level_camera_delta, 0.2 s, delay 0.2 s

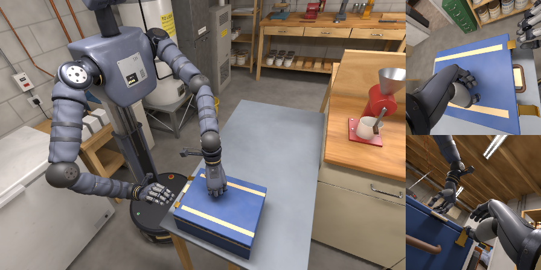R -189 716 469, 86 26 -43, 23 -97 -11, 22, tips 21 33 123, 21 70 125, 4 70 125, -13 71 122, -28 72 109. L -25 714 517, -3 95 32, -9 -33 94, 21, tips 15 -29 124, 21 -64 125, 4 -65 125, -13 -65 122, -28 -67 109. Base. Camera 854, -6 64 77, 100 9 0

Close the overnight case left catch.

R493506520501500501519t494486501i500505500m500505500r500505500l500505500 L497519506504500501515t500500500i504476503m500495502r500500500l500500500 B500500500
